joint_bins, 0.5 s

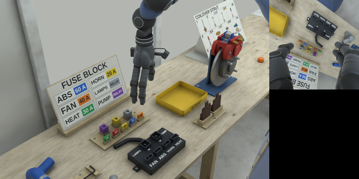R joints 136 29 -115 122 -68 33 77, 606 -85 1048, 0 0 -100, -22 97 0, 135, tips 0 -80 177, 15 78 178, -15 78 178. Torso joints 546. Camera 115 756 1688, 45 -70 -56, -85 -52 -3

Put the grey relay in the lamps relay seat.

119 129 108 112 134 117 43 170 128 137 128 128 113 128 128 113 128 128
